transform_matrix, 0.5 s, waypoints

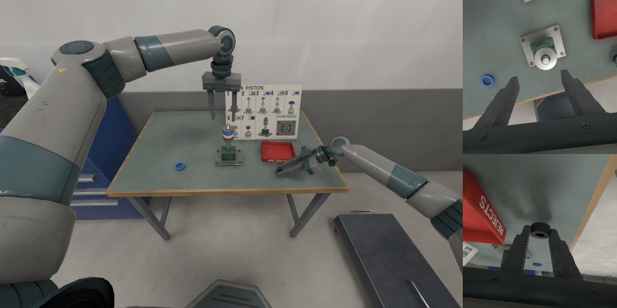R 647 -148 818, 2 71 -70, -100 3 1, 32. L 704 126 1047, -2 0 -100, -1 -100 0, 72. Base. Head 8 45. Camera 137 10 1417, 69 10 -71, 14 -99 0
right matrix: -0.026 -0.999 0.019 0.647 -0.703 0.032 0.710 -0.148 -0.711 0.005 -0.704 0.818; gripper: 0.032
left matrix: 1.000 -0.005 -0.015 0.704 -0.005 -1.000 0.001 0.126 -0.015 0.000 -1.000 1.047; gripper: 0.072
base: 0.000 0.000 0.000
head: 0.144 0.788

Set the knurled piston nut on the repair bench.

right matrix: -0.025 -1.000 0.014 0.649 -0.708 0.028 0.705 -0.146 -0.705 0.008 -0.709 0.798; gripper: 0.020
left matrix: 1.000 -0.005 0.000 0.725 -0.005 -1.000 0.001 0.110 0.000 -0.001 -1.000 1.019
head: 0.144 0.787
